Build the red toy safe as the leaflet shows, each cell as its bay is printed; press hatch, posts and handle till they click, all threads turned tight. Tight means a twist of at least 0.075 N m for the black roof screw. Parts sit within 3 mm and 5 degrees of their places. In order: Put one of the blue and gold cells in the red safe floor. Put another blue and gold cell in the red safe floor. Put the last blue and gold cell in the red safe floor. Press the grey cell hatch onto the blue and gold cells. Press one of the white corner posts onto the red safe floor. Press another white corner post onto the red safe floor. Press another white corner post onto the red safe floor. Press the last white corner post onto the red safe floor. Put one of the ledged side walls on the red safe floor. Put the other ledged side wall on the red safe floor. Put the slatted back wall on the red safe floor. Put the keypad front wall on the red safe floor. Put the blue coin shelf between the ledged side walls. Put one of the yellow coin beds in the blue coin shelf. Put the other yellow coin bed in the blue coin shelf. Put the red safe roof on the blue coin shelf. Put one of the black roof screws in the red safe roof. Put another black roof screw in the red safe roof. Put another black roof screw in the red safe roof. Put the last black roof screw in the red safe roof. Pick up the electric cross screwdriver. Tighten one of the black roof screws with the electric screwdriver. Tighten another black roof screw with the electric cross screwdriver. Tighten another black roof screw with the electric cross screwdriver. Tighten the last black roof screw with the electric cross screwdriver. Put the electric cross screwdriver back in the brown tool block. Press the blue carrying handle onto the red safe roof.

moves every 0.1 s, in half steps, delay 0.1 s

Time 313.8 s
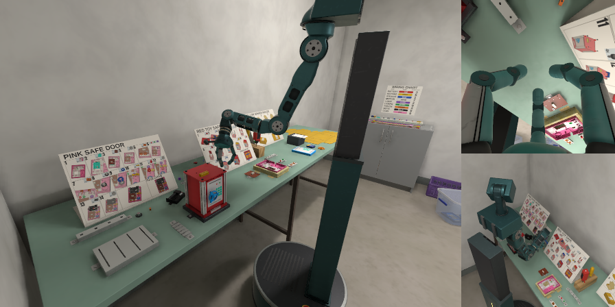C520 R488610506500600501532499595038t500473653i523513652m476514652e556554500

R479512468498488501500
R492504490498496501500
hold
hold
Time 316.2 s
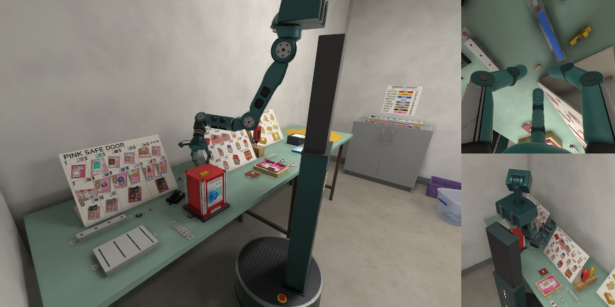C520 R456613514500600500523500597038t500473653i523513652m476514652e524552513

hold
R474512504 B500500500
R451524507
R441528506
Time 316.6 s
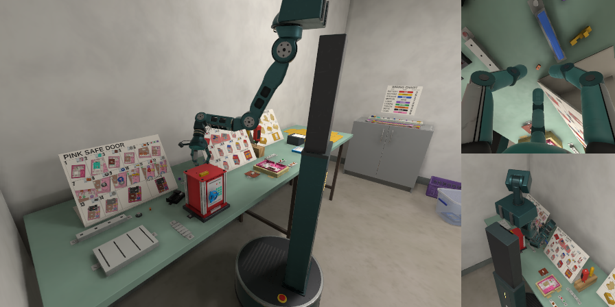C520 R455614514500600500523500597038t500473653i523513652m476514652e522551514

R447526506
R466516504
hold
hold
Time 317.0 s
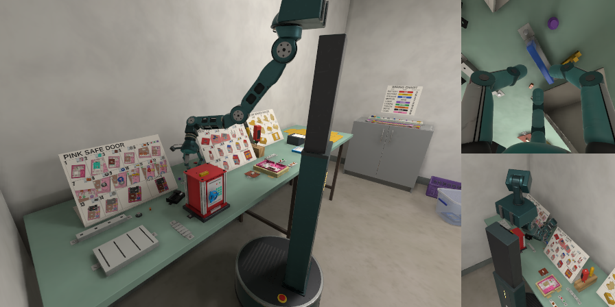C520 R444619515501600500523500597038t500473653i523513652m476514652e510544516

hold
R504516501
R504534499
R502538499500502502500
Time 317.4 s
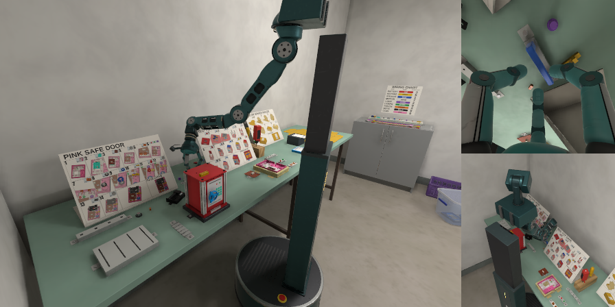C520 R445620515500600500523500597038t500473653i523513652m476514652e510544516

R500530500t500503500i498499500m502499500
R500518502t500505500i496498500m504498500
R500508500t500505500
Rt500505500i496498500m504498500
